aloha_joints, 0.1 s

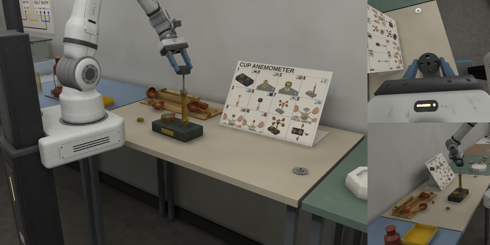R joints -13 14 123 -44 60 -51, 468 -44 288, 3 -61 -79, -100 -4 0, 55. Torso joints 606. Base. Camera -444 -1187 594, 58 74 -34, 78 -63 -2
[-0.228, 0.236, 2.145, -0.769, 1.054, -0.891, 0.50, 0.606, 0.000, 0.000, 0.000]

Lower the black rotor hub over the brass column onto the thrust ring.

[-0.228, 0.255, 2.154, -0.781, 1.035, -0.866, 0.41, 0.606, 0.000, 0.000, 0.000]
